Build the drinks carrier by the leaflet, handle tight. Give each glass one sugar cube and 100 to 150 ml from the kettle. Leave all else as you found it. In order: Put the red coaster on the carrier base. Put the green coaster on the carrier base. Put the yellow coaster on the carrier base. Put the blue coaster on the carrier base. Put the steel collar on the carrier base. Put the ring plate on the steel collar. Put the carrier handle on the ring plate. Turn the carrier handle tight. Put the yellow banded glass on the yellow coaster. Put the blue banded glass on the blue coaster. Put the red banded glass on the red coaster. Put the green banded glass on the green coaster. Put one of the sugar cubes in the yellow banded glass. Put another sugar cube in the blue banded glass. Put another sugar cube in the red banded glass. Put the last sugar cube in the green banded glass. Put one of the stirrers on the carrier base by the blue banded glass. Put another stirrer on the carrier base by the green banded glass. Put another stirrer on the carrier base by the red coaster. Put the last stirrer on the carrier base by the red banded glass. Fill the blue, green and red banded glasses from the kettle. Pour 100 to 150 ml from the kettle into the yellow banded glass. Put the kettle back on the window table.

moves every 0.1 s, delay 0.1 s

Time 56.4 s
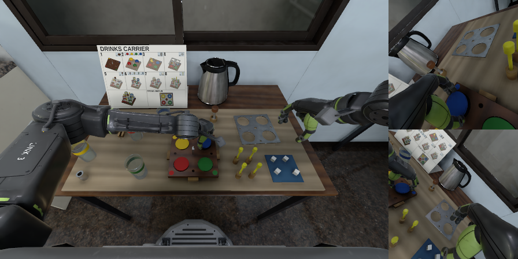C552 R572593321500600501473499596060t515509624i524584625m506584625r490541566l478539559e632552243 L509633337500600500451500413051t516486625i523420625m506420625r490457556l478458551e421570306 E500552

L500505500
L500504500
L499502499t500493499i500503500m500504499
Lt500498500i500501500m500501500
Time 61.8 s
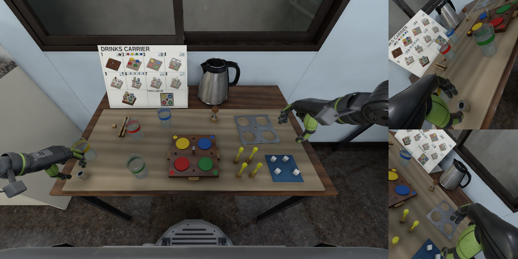C552 R572593321500600501473499596060t515509624i524584625m506584625r490541566l478539559e633552244 L395628302500600500451500413035t516478625i524428625m507428625r491460566l479461560e367551214 E500552

hold
L502500501
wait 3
L500502500
L500506499
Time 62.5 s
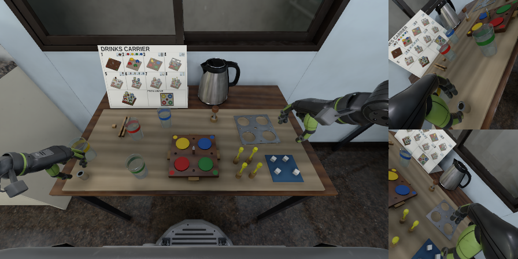C552 R572593321500600501473499596060t515509624i524584625m506584625r490541566l478539559e633552244 L395628302500600500451500413035t516478625i524428625m507428625r490460566l479461560e367551214 E500552

L500511499
L500514499
L500513499
L500511500
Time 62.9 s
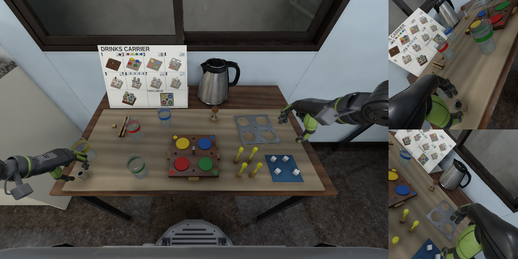C552 R572593321500600501473499596060t515509624i524584625m506584625r490541566l478539559e633552244 L395632302500600500451500413035t516478625i524428625m507428625r491460566l479461560e367551216 E500552

L500508500
L501504500
L501501500
L500500500
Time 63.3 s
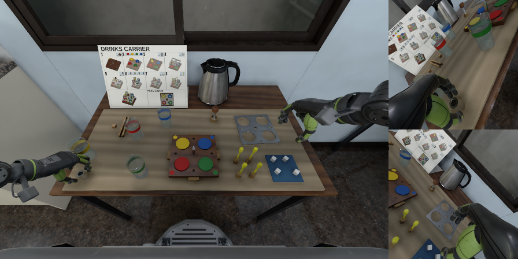C552 R572593321500600501473499596060t515509624i524584625m506584625r490541566l478539559e633552244 L395636302500600500451500413035t516478625i524428625m507428625r491460566l479461560e366551218 E500552

hold
Lt499493499i500512500m500511500
hold
Li500506500m500507500
Lt500496500i500503500m500504500
